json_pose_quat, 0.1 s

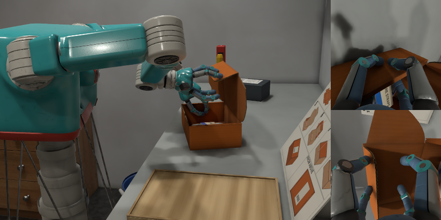R 532 -41 193, 99 1 -15, -12 69 -72, 74, tips 0 -44 123, 43 0 123, 0 43 123, -47 0 123. L 517 136 50, 54 0 -84, 58 72 38, 10, tips 0 13 121, 14 0 122, 0 -10 122, -10 0 122. Base. Camera 354 -1105 447, 2 96 -30, 100 -3 -4
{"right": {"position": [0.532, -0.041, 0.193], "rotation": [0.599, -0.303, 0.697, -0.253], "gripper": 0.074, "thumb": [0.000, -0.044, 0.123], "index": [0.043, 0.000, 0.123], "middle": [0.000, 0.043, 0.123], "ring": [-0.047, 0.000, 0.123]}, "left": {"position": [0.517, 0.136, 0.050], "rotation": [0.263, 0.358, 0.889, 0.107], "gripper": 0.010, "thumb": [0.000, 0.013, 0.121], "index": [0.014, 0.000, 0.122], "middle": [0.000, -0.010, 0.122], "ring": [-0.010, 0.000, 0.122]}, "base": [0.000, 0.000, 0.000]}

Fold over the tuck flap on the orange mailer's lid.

{"right": {"position": [0.524, -0.077, 0.203], "rotation": [0.579, -0.310, 0.713, -0.245], "gripper": 0.062, "thumb": [0.000, -0.039, 0.122], "index": [0.036, 0.000, 0.122], "middle": [0.000, 0.037, 0.122], "ring": [-0.041, 0.000, 0.122]}, "left": {"position": [0.517, 0.137, 0.049], "rotation": [0.263, 0.358, 0.890, 0.107], "gripper": 0.000, "thumb": [0.000, -0.007, 0.107], "index": [-0.021, -0.001, 0.093], "middle": [0.000, 0.021, 0.097], "ring": [0.021, -0.001, 0.096]}}
